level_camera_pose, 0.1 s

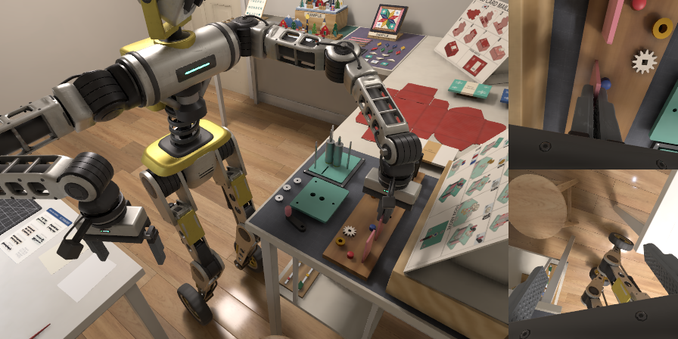R -284 519 371, 0 100 0, -99 0 12, 110. L 269 627 527, 0 100 0, -78 0 62, 3. Base. Camera 715, -5 65 76, 100 8 0
R429630343500600500401500512110 L567657382500600500422500562003 B500500500

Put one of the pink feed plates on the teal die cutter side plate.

L567654382500600500421500562000
